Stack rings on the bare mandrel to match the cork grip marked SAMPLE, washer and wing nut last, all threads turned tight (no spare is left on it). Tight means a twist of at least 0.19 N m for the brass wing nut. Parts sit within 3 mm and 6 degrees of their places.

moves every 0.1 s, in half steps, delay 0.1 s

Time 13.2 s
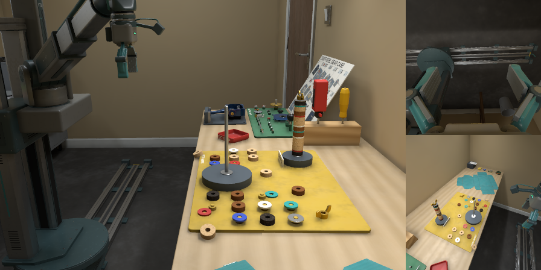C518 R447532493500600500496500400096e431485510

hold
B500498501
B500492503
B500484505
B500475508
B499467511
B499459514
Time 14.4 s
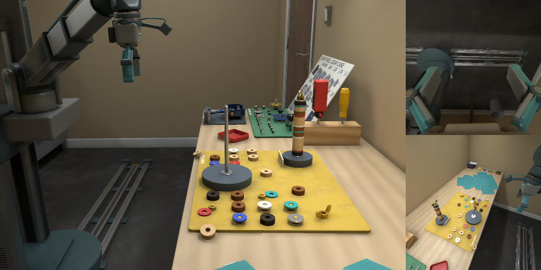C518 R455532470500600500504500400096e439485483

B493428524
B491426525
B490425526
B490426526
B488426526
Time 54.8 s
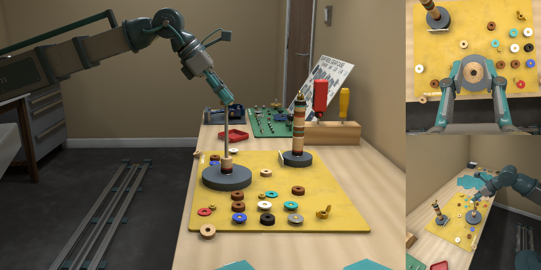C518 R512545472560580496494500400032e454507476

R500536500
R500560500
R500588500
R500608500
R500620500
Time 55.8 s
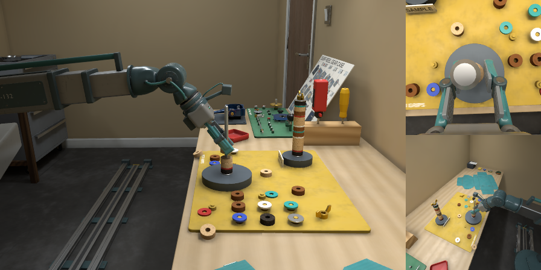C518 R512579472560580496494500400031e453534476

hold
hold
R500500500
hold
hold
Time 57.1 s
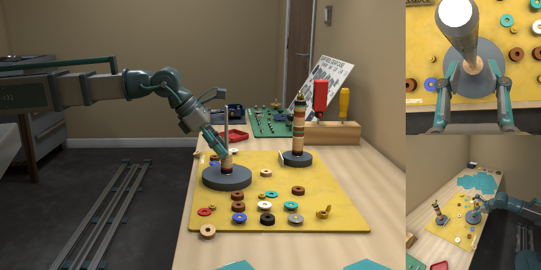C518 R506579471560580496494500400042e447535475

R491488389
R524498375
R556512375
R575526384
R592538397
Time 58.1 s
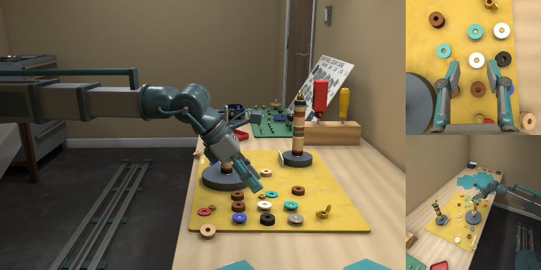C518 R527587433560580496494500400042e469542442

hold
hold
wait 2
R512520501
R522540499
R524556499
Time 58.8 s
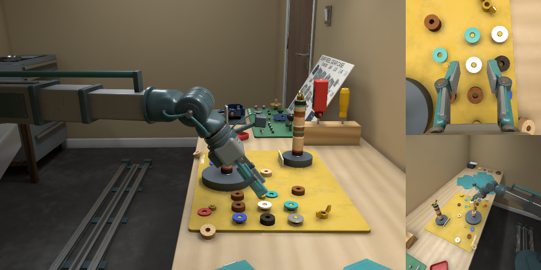C518 R529589433560580496494500400042e471544442

R518556499
R508538498
hold
hold
R500502500500502500482
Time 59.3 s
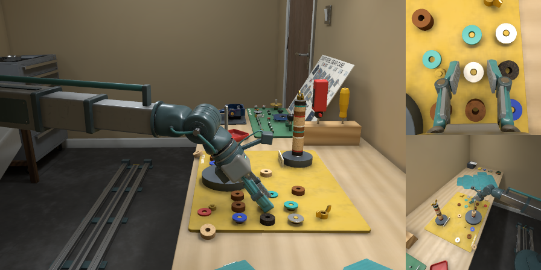C518 R531597432560580496494500400042e473550442

hold
hold
hold
hold
hold
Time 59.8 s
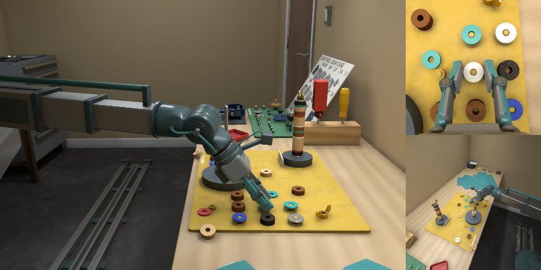C518 R531597432560580496493500400032e473551442

hold
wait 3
R500494500
R500486502
R498460504
R495434512
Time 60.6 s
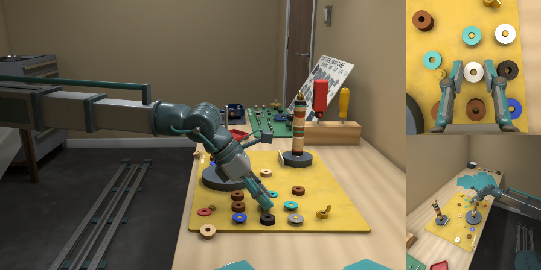C518 R531595433560580496493500400032e473549442

R490406529
R485390549
R480382565
R476380571
R476380573
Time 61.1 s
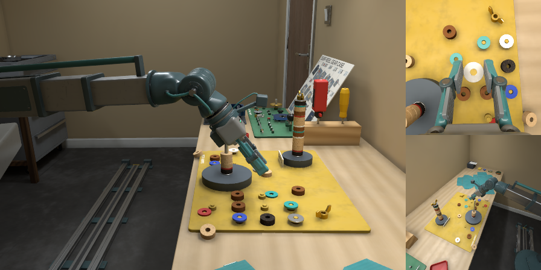C518 R528573442560580495493500400032e470530451

R474380573
R469386578
R463394586
R450414593
R442432597
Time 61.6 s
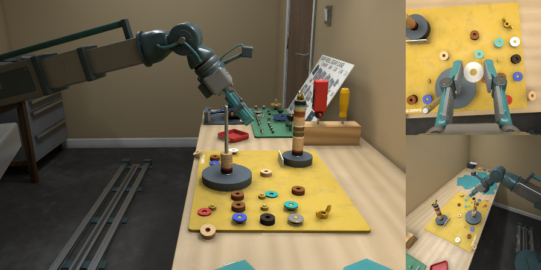C518 R521549459560580495493500400032e463510465

R443460585
R454480567
R472496540
hold
hold
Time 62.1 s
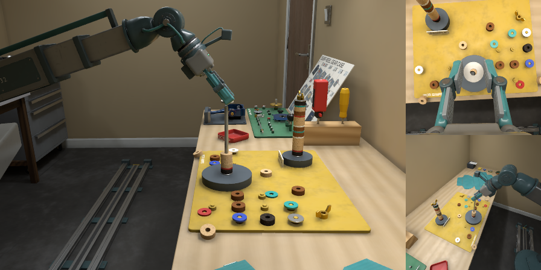C518 R512544472560580495493500400032e454506476

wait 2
R500502500
R500506500
R500512500
R500514500
R500516500
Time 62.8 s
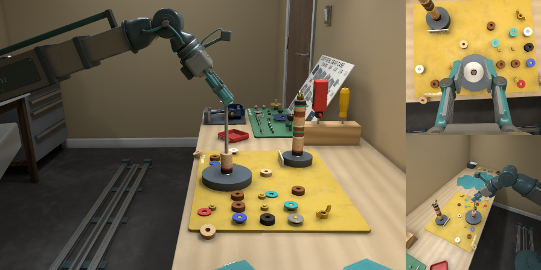C518 R512545472560580496493500400032e454507476

R500520500
R498534500
R498552500
R500580500
R500596500
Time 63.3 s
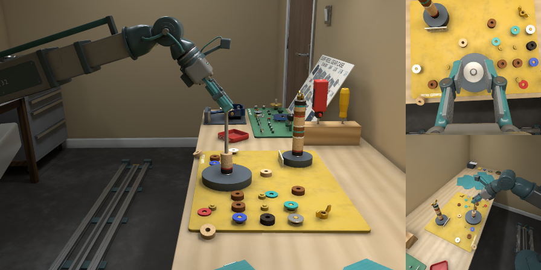C518 R512552472560580496493500400032e454514476

R498608500
R500610500
R498596500
R500576500
R500546500
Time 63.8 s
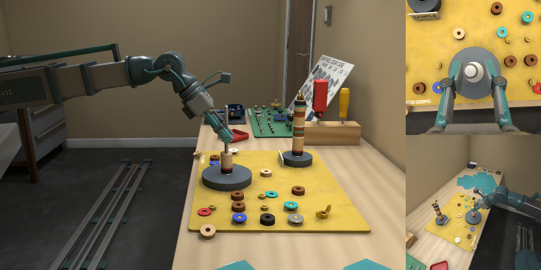C518 R512574472560580496493500400032e453532476

R500524500500500500510
hold
R500502500
hold
hold
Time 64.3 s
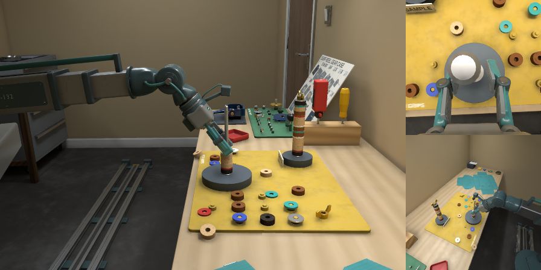C518 R512578472560580496493500400042e453535476

hold
R476492503
R452486499
R439484474
R449488443
R475500408
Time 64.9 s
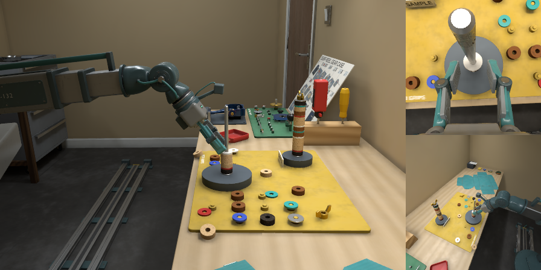C518 R505576470560580496493500400042e445533474

R499510388
R519522381
R529534382
R537544388
R540550398
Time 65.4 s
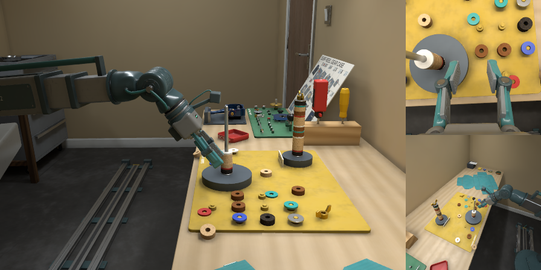C518 R506580448560580496493500400042e448537454

R537548420500500502500
R532540442
R518526469
R509512485
hold
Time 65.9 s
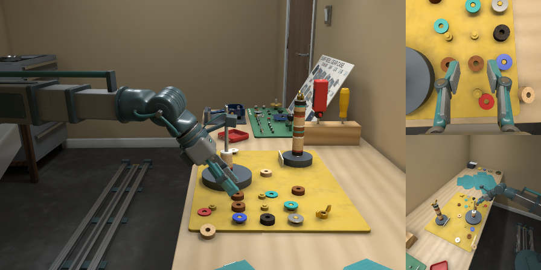C518 R513588434560580496493500400042e455543444

hold
hold
R510520501
R520540499
R524556499
R518556499
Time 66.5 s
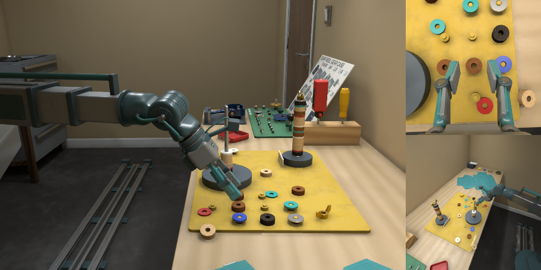C518 R515592433560580496493500400042e458547443

R510538499
hold
hold
R498500500500500500482
hold
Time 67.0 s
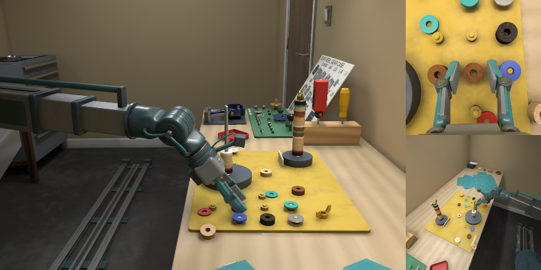C518 R517598433560580496493500400042e459551443

hold
hold
hold
hold
hold
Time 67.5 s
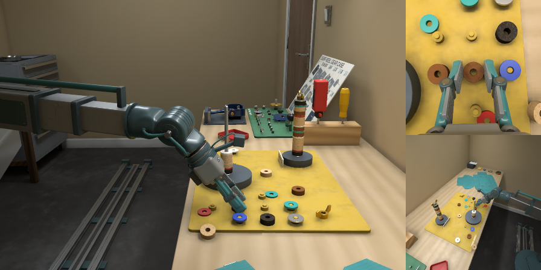C518 R516598433560580496493500400032e459551443

hold
R502476502
R502450508
R502416526
R503394544
R506378560
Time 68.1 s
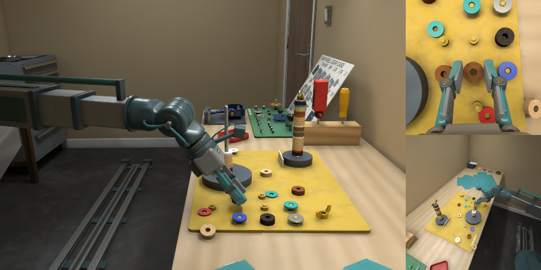C518 R517589435560580496493500400032e459542446

R506372570
R506372572
R506374574
R505376576
R501380580
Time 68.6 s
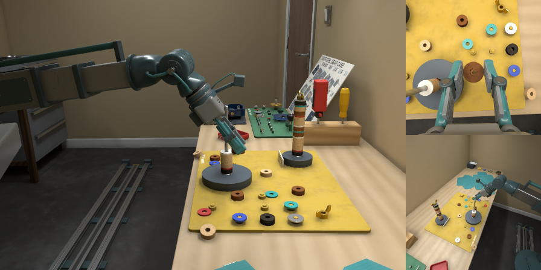C518 R518563450560580496493500400032e460519459

R491392590
R478410595
R471442588
R468472572
R477492545
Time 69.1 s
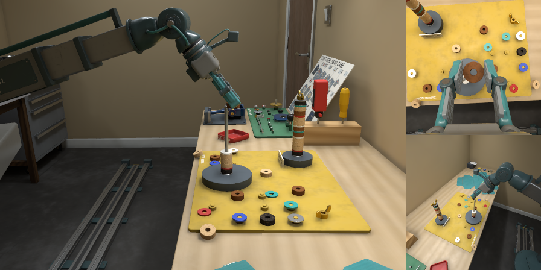C518 R514543468560580496493500400032e456505474

hold
R498500506
hold
hold
R500504500
R500508500
